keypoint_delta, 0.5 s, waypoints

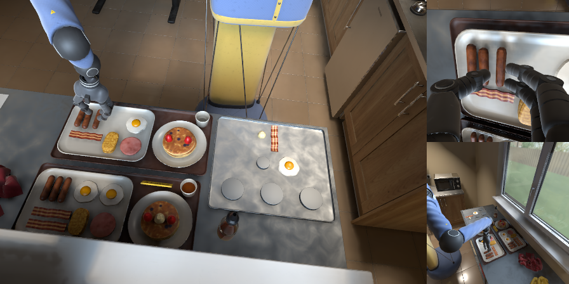R -399 871 627, -21 98 2, 97 22 -9, 25, tips 0 -25 177, 15 23 178, -15 23 178. Base. Camera 938, 6 86 51, 100 -7 0

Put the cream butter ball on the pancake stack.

R504492500495498500504500500t500498500i500502500m500502500 B500500500
